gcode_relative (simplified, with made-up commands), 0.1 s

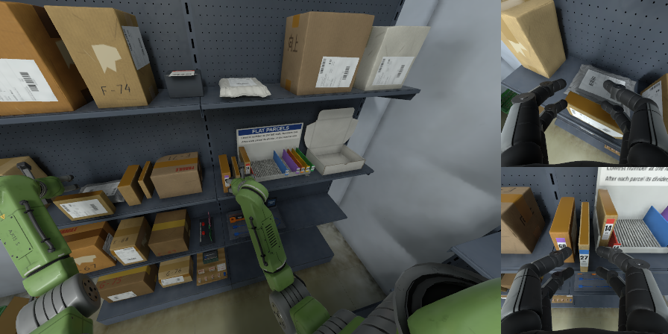R 654 -102 1158, 86 0 -52, 2 -100 3, 36, tips 18 -26 146, 18 26 146, -18 26 147, -18 -25 147. L 717 568 1208, 74 34 -58, 42 -91 0, 55, tips 18 35 147, 18 -35 147, -18 -35 147, -18 35 147. Base. Head -14 37. Camera 119 -18 1646, 77 -19 -60, -24 -97 0

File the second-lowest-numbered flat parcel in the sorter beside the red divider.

T1 G91 G1 X1.4 Y0.3 Z-0.9 A0.3 B-0.2 C-0.5 S35.7
T2 G91 G1 X0.0 Y0.0 Z0.0 A0.0 B0.0 C0.0 S55.1
